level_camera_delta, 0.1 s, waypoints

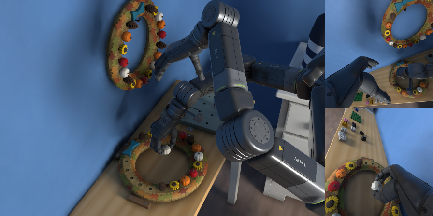R -39 1020 936, 1 100 0, -86 0 -51, 25, tips 16 25 124, 24 65 125, 6 65 125, -10 41 57, -22 41 52. L 20 657 886, 0 100 0, 97 0 -23, 96, tips 15 12 123, 21 -106 124, 4 -106 125, -13 -107 122, -28 -104 102. Base. Camera 1139, -3 66 75, 100 5 0

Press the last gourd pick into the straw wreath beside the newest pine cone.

R475506449500503500486t501525493i498489497m500488495r501499500l500500500 L500500500500500500500 B500499500
